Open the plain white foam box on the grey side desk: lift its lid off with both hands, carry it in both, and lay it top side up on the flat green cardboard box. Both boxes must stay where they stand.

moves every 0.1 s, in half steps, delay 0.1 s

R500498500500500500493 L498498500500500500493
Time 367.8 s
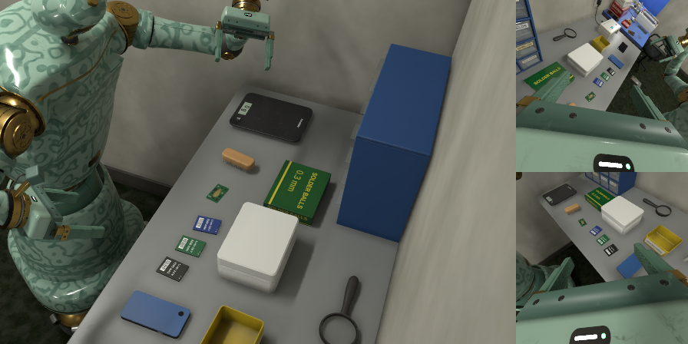C545 R424708424568558545561489421110e346734409 L496686522498550413403478489110e484721602

R506502500502502502500 L500504496500498502500
R518508499506506506483 L505514488502496504477
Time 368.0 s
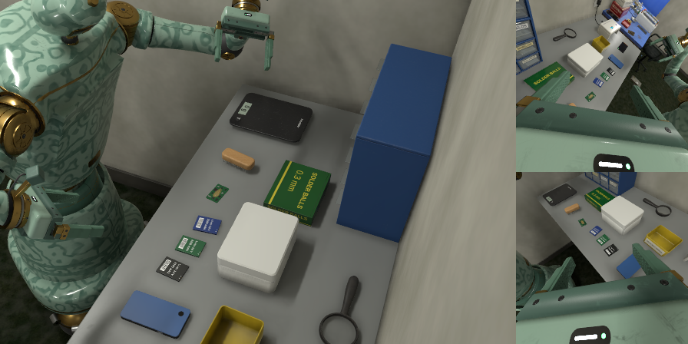C545 R424708424568558545561490421103e346734409 L496686522498550413403478489103e485721602

R536518497511514511500 L512530477506492506500
R555524494515520515483 L517542463507488511480
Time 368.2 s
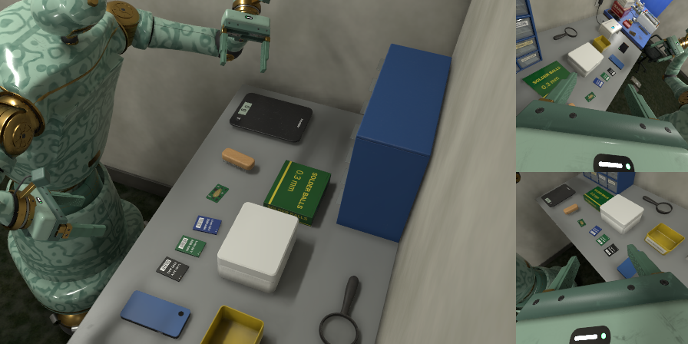C545 R427709424567559545559493420088e347734409 L497688521499551414404476487087e484722602

R567528493519524519500 L522554453507486513500
R571528491521526520483 L526560446509484515480
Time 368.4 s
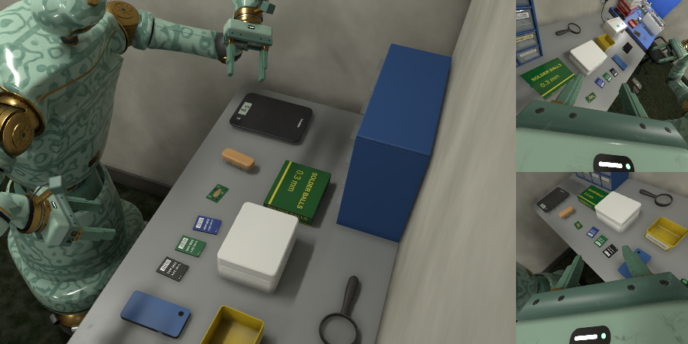C545 R433712423567561543553502415071e348733408 L499693516500553415406472482067e484723600

R575528492521528520500e535480485 L528564442509482517500
R575528492521528520483e543484485 L526562442509480517481
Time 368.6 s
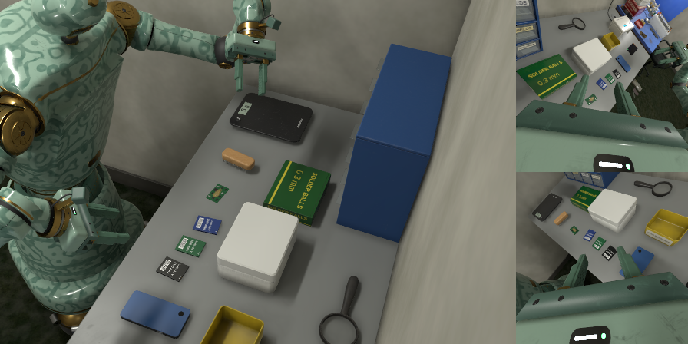C545 R441715422566563542544513411054e351730406 L502699510502556417409468476047e484726597

R575526492521530518500e549488488 L526562442509480515500
R575526492521530518483e557494492 L528562442509480515481
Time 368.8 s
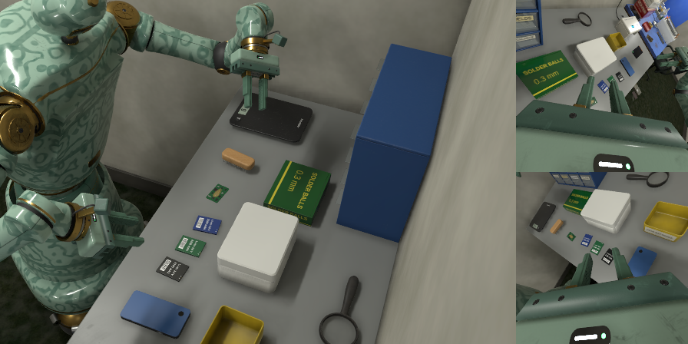C545 R449718422565565540534522409037e355727404 L505706504504559419413463468028e483728593

R577526490521530518500e564502497 L528562442507478513500
R577528492521530518480e572508501 L526564442507478513492e493512463
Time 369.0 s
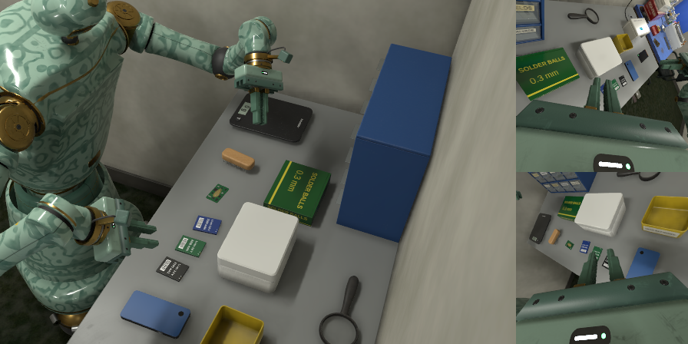C545 R457721421564567538523531408020e361726403 L508713498507562422417459461008e483729588

R579530492519530517500e576514506 L526566444507478515500e496506468
R585534492517530517500e581514512 L526566446507478515500e498500470
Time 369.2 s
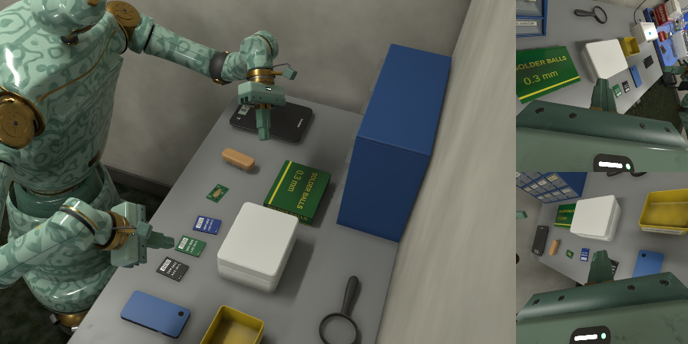C545 R465724420563569536511539408000e369727403 L511720492509564424423457454000e482731584

R591540493509524515500e585512516 L526566448507478513500e498494472
R597546491501514510500 L524566448507478513500e496496468
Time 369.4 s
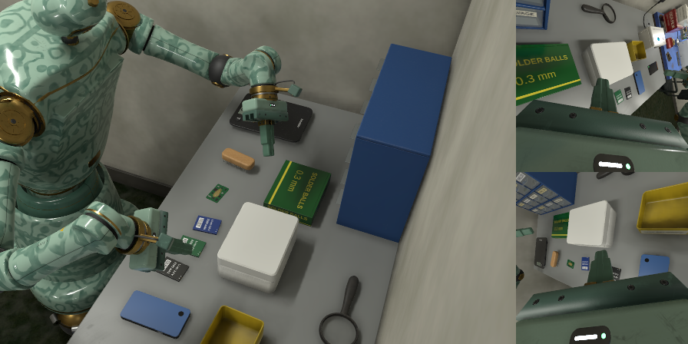C545 R474728420562571534499544410000e377728404 L514727486511567426429454447000e482731581

R597552491495508508500 L522566453505478512500e494500467
R591558493492504505500 L519564459505480510500e492502471
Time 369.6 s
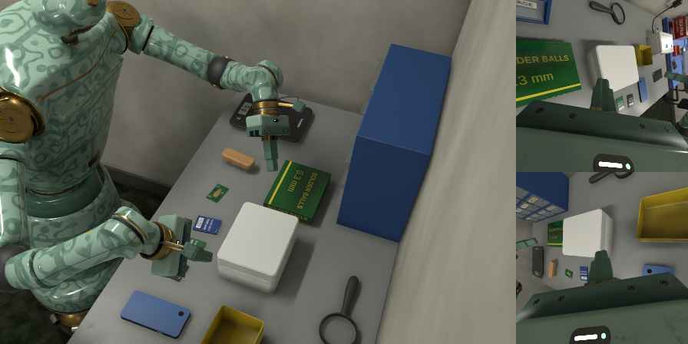C545 R484734419560573532494544410000e386729406 L517735480514569429436452441000e481730578

R570552497492504503500 L514550471504484506500e492504475
R548544500494504502500 L509536481502488504500e495502484
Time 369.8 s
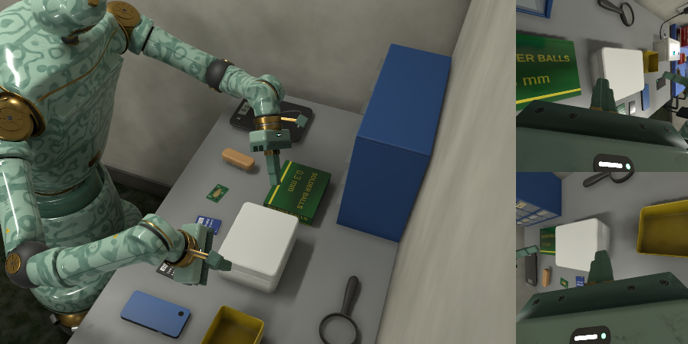C545 R494740418559576529492541409000e395729409 L519741477516571432441451435000e481731574

R526528500496502502500 L503520490502492504500e499500492
L500506496e500498498
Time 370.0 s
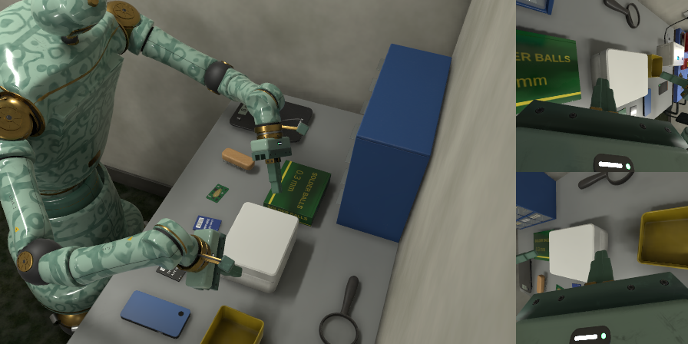C545 R498744418558577527491539409000e399730412 L520745475517572433445450433000e480731572

hold
hold
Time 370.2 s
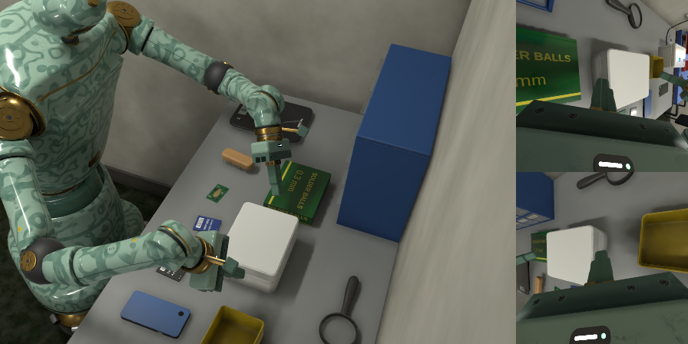C545 R498745418558577527491539408000e400730412 L520745474517572433446450432000e480731572

L500498502
hold
hold
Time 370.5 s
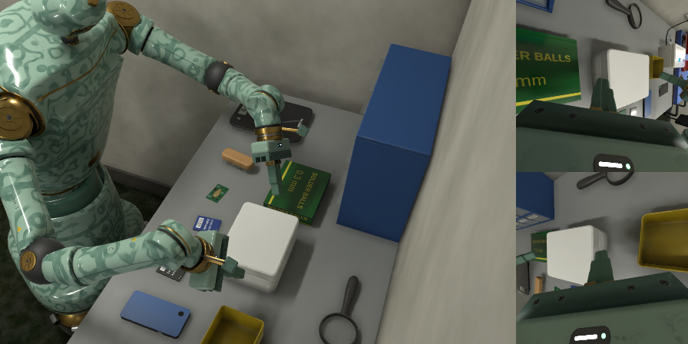C545 R498745418558577526491539408000e400731412 L520745475517572433446450432000e480731572

hold
L500496502
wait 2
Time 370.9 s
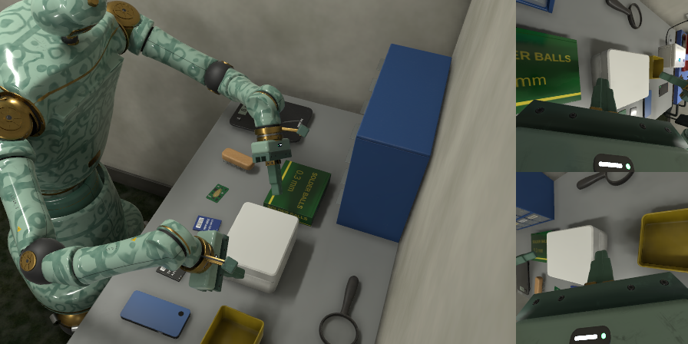C545 R498745418558577526491539408000e400731412 L520745475517572433446450432000e480731572

hold
R498508506 L496510496
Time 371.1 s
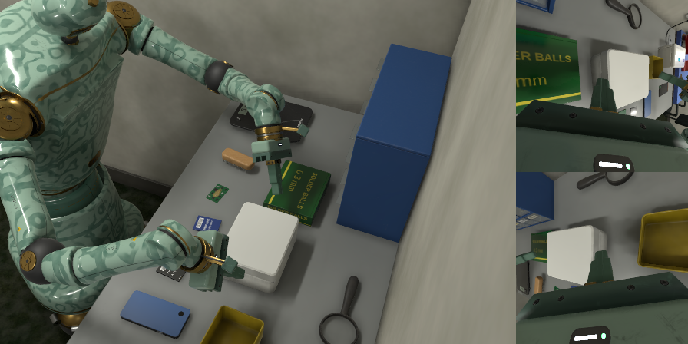C545 R498745418558577526491539408000e400731412 L520745475517572433446450432000e480730572

R497518510 L493522491
R497526512 L493532489
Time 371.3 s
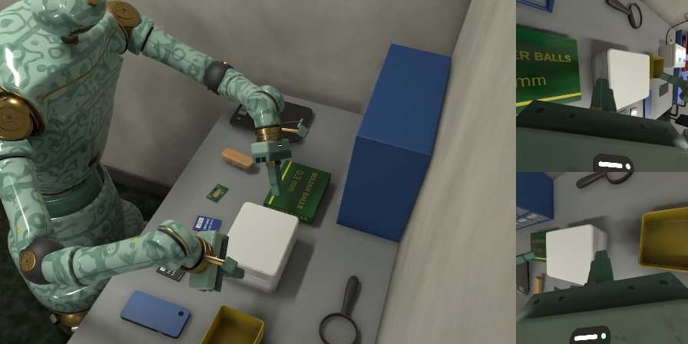C545 R498746419558577526490539408000e400731412 L519747474517572433446450432000e480731572

R499528514 L493532489
R503524516 L491526485
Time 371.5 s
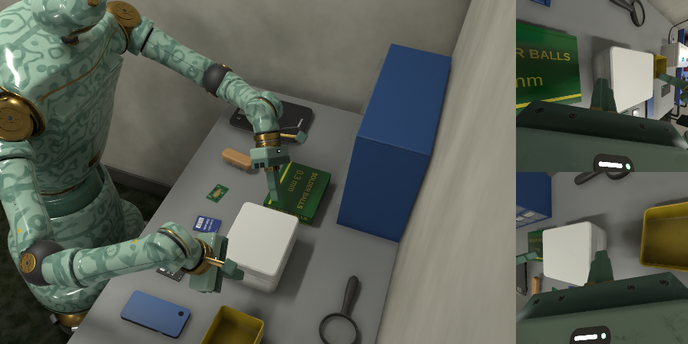C545 R498749420558577526491539408000e399733413 L519750473517572433446450432000e479732571

R505516518 L491516483
R505506518 L491508483e501494492
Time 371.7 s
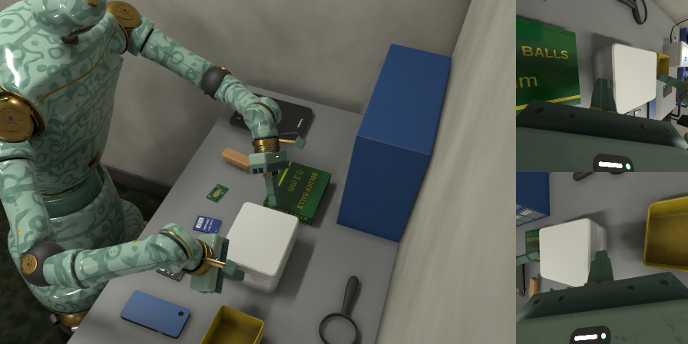C545 R499752422558577527490539408000e399735413 L518753471517572433446450433000e478734570

R505500516 L493502485e504488496
R505498514 L493498487
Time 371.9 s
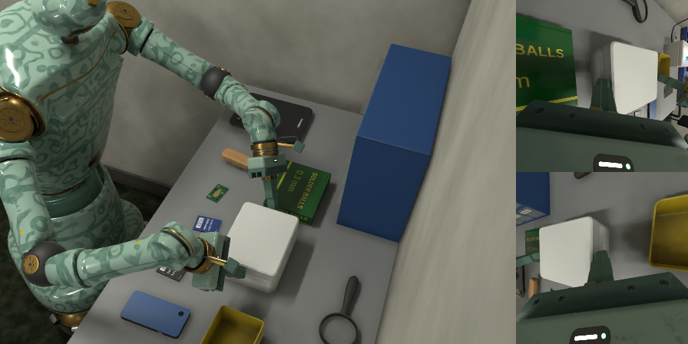C545 R499752424558577527491539408000e399735414 L517754469517572433446450432000e478734569

R503498512 L495496490
R501492508 L494492494
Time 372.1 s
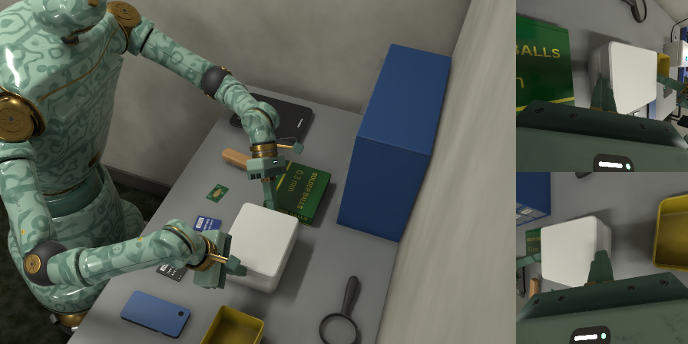C545 R500752425558577526490539408000e400736414 L517753468517572433446450432000e478733569

R501484508 L494482496
R500470506 L496470496
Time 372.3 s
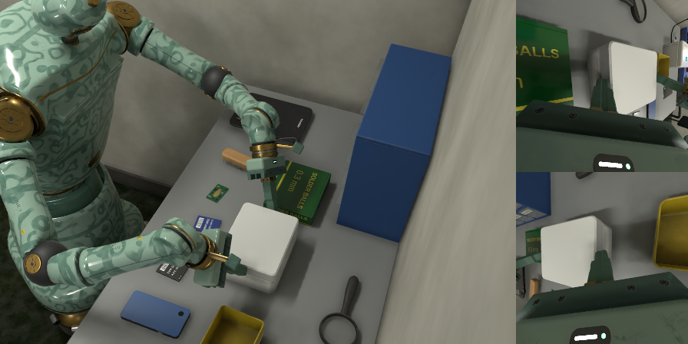C545 R500751425558577526490538408000e400735414 L517753468518572433446451432000e478732568

R500460506 L496460496
R500458504 L496456498
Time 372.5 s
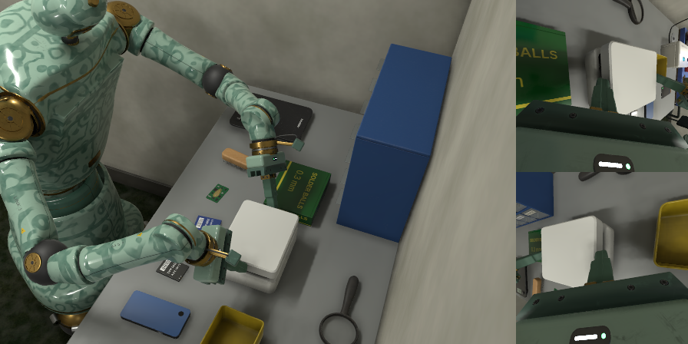C545 R500748425558577526490538408000e401734414 L517749468518572433446451432000e479731568

R500462504 L496462500
R500476504 L498476498
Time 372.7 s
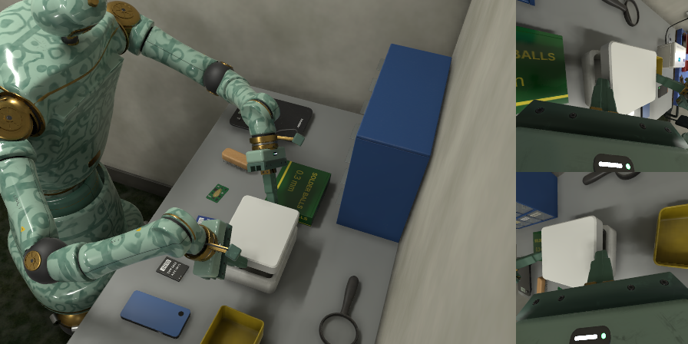C545 R500744425558577526490538408000e401732413 L517745468518572433446451432000e480728568

hold
hold
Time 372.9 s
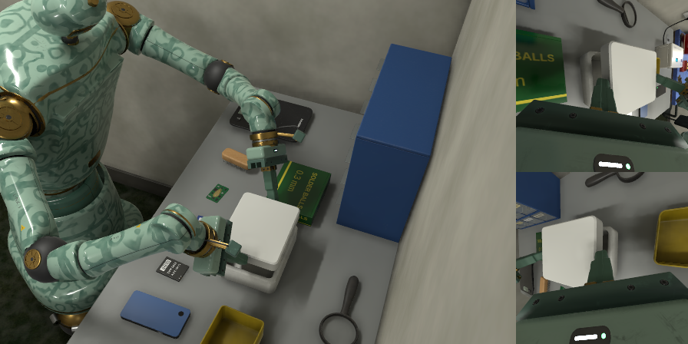C545 R500742425558577526490539408000e402730413 L517743468517572433446450432000e480727567

hold
R509496519 L505496514
R519496538 L514494531
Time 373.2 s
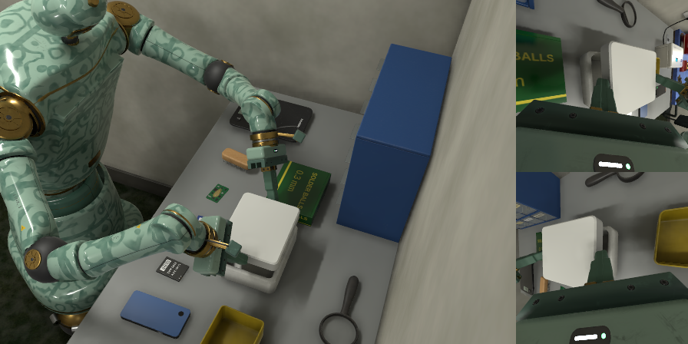C545 R500742425558577526490539408000e402730413 L517743468517572433446450432000e480727567

R533494565 L530494556
R544494585 L540494577
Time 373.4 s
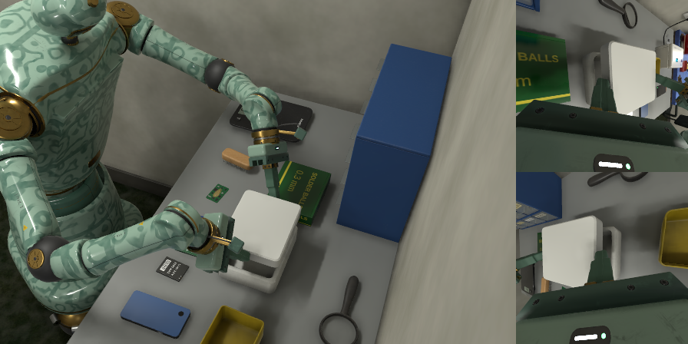C545 R502742428558577526490539408000e404730414 L518743471517572433446451432000e481727570

R553496598 L549496592
R555500602 L551500596
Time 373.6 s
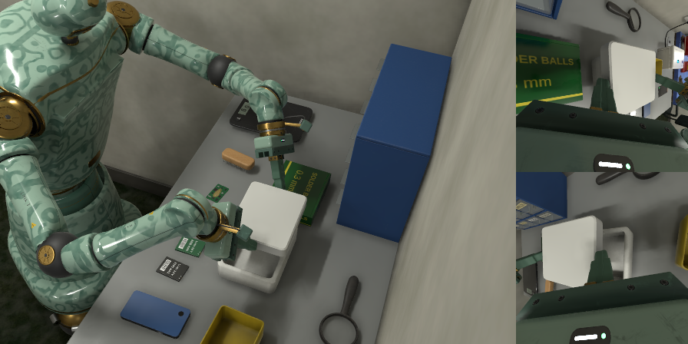C545 R506742437558577526490539408000e409730417 L523743478518572433446451432000e483727576

R554506604e557494546 L553506598
R555510602e553486544 L553512598
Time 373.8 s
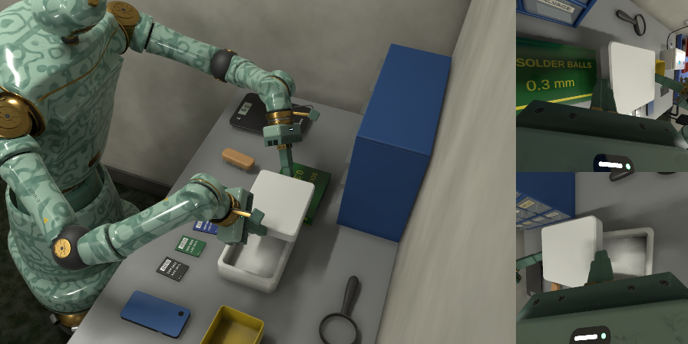C545 R511742447558577526490539408000e415730422 L528743489518572433446451432000e484727584

R555520600e551490548 L551520596
R551530594e545492547 L547530592
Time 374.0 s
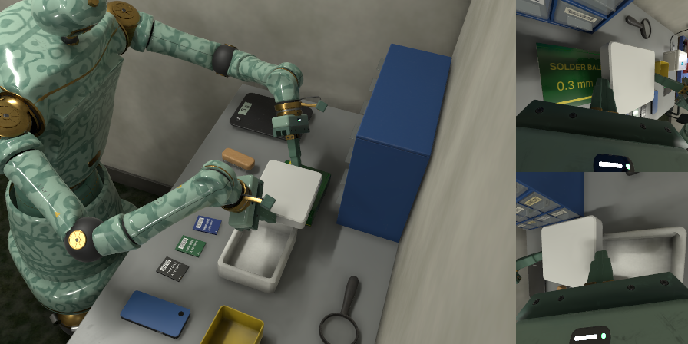C545 R517743457558577526490539408000e420729426 L534744499518572433445451432000e484727591

R541536575e533502543 L539538573
R526538554e519512536 L526538552
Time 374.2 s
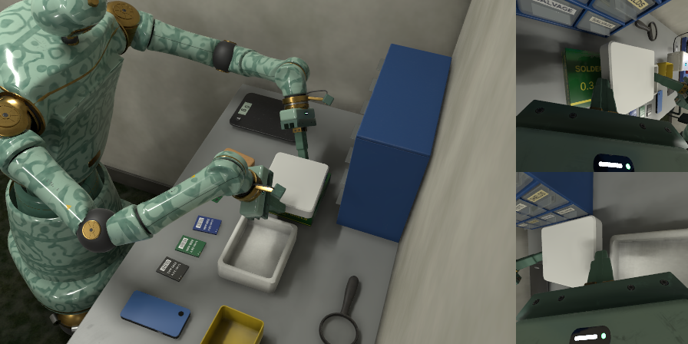C545 R522746467558577527490539408000e425728432 L539747509517572433446450432000e483729597

R514536531 L514536529
R507528517 L509530517
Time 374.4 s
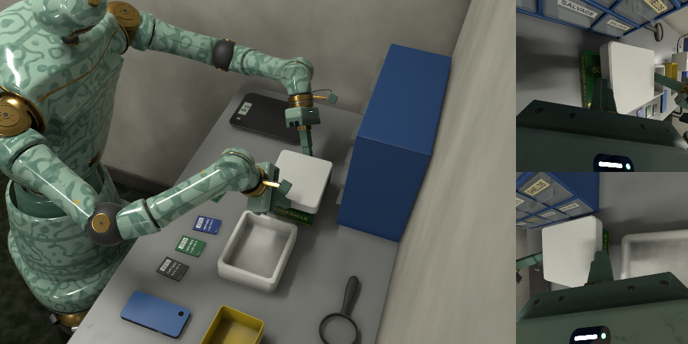C545 R525750473558577527490539408000e428729436 L542751514517572433445450432000e482730600

R503522508e498502500 L503524508
R502516504e496496496 L500514504
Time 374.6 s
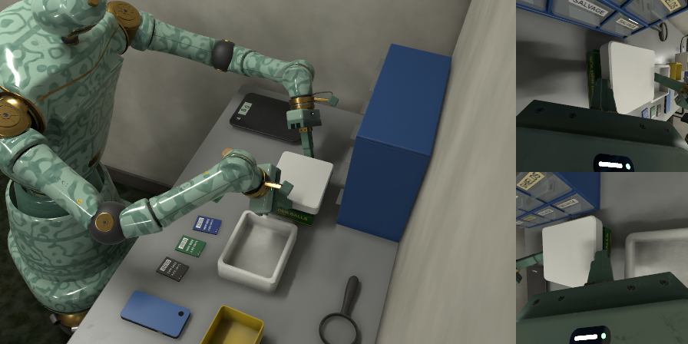C545 R526753475558577527491539408000e428730437 L543755516517572433445450432000e482731600

R500508502 L498508500
L498506498500500500500
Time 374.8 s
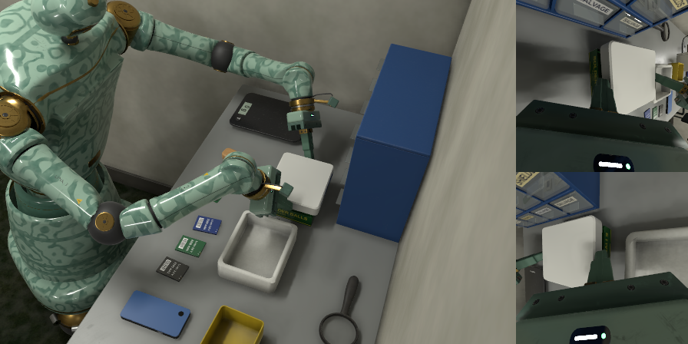C545 R526755475558577527491539408000e428729437 L543756517517572433445450432000e481732601

L498504498
L498504498500500500500
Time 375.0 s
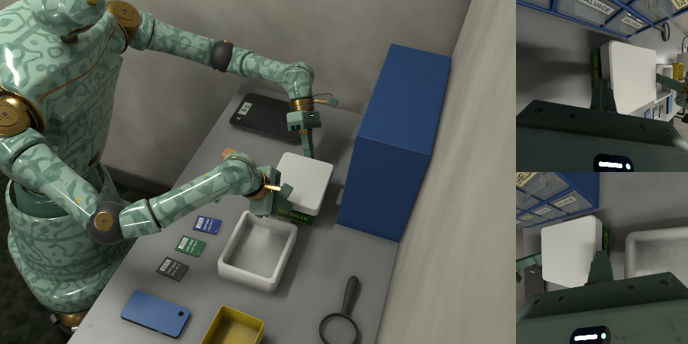C545 R526755475559577527491539408000e428729437 L543756517518572433445450432000e481732601

hold
R500504502
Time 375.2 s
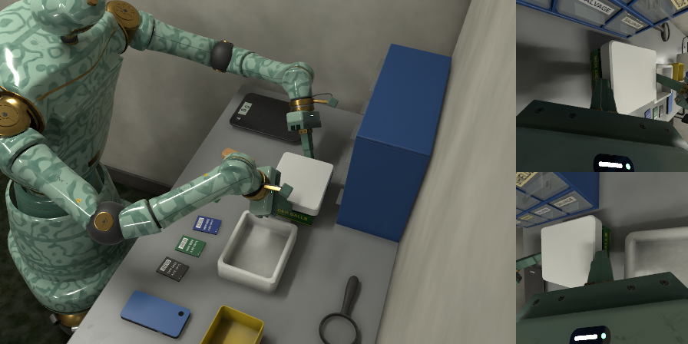C545 R526755475559577527491539408000e428730436 L543756517518572433445450432000e481732601

R496504496 L502502504
R495502490 L503500510
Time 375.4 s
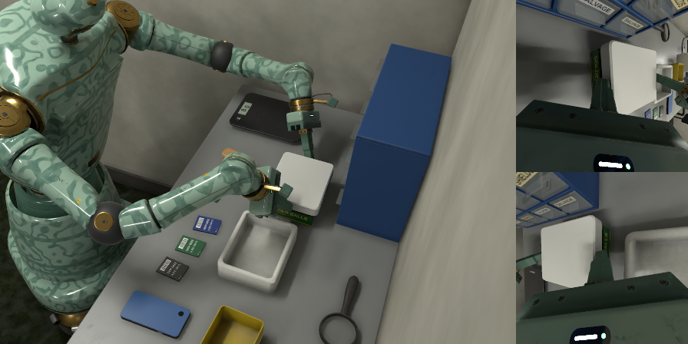C545 R526755475559577527491539408000e428730436 L543757517518572433446450432000e481732601

R495490490 L503490510
R495472492 L501474508
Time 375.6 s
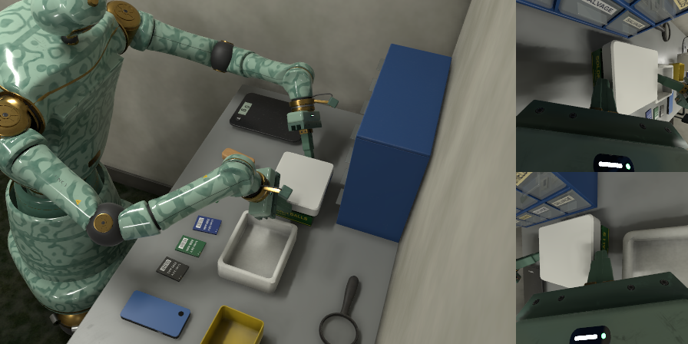C545 R526756474558577527491539408000e427730436 L544757518518572433446450432000e481732602

R490454493 L501454510
R487438491500500500540 L503438514500500500540
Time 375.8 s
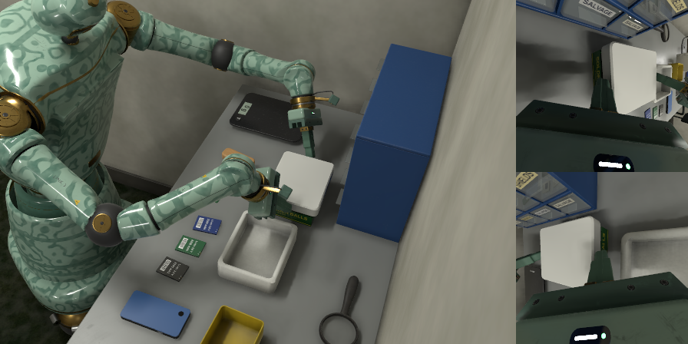C545 R526754473558577527491539408000e427729435 L544755519518572433445450432000e481731602

R481418489500500500540 L505418518500500500540e512464505
R475410488500500500540 L505410518500500500540
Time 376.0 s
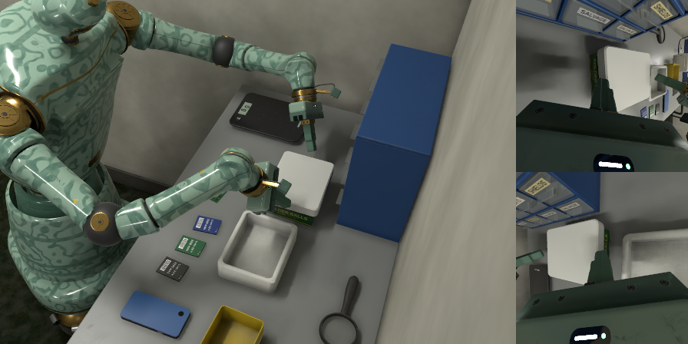C545 R524748472558577527491539408000e427726433 L544749520518572433446450432007e482728603

R475414488500500500540 L507414519500500500540
R479426488500500500540 L507426519500500500540
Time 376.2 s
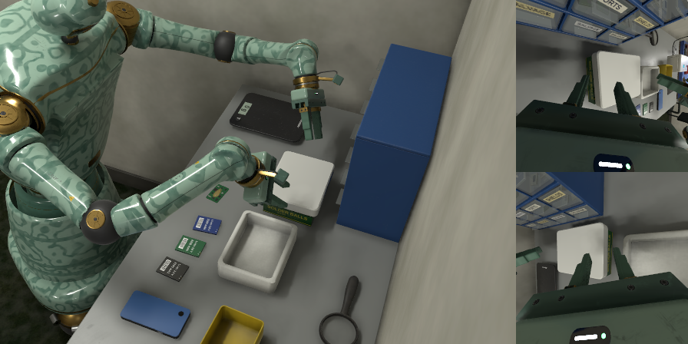C545 R522738471558577527491539408040e427721430 L545739522518572433446450432047e484724603

R484444493500500500540 L503446514500500500534
R490466495500500500530 L501466508
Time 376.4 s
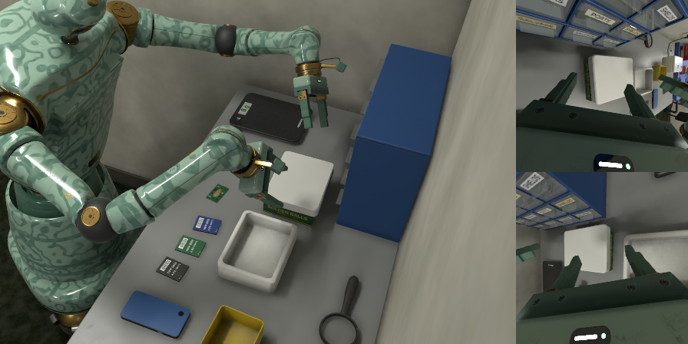C545 R520730470559577526491539408080e426716428 L546731524518572433446450432087e485719604

R494484498 L500484502
R498494500
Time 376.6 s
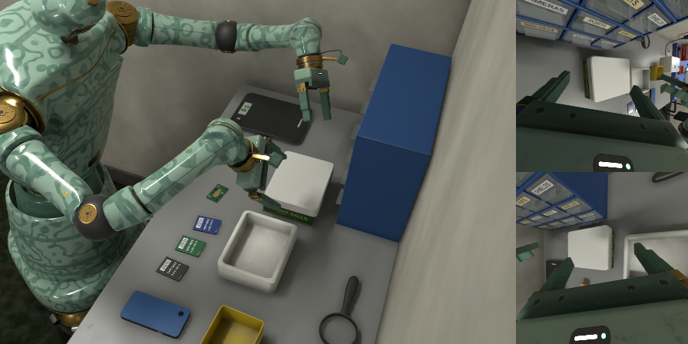C545 R519726469559577526490539408110e426714428 L546728525518572433446450432110e485717604

hold
hold
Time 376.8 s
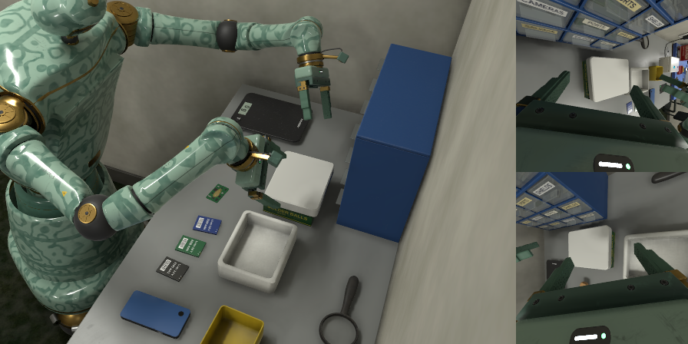C545 R519726469558577526491539408110e426714427 L546727525518572433446450432110e485716604

hold
hold
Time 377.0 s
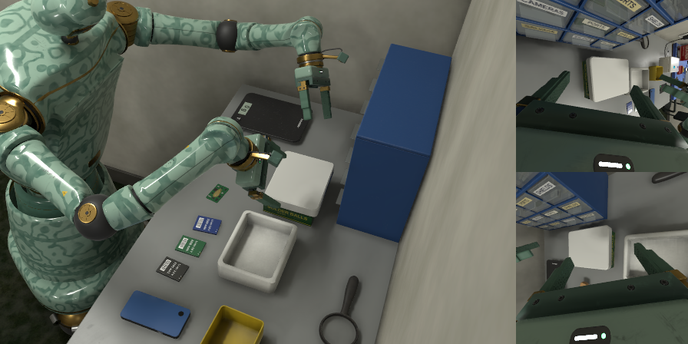C545 R519726469558577526491539408110e426714427 L546727525518572433446450432110e485716604

hold
hold
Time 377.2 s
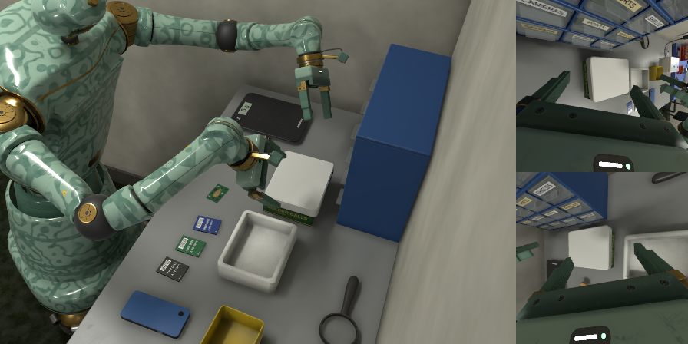C545 R519726469558577526491539408110e426714427 L546727525518572433446450432110e485716604

L498498500
hold
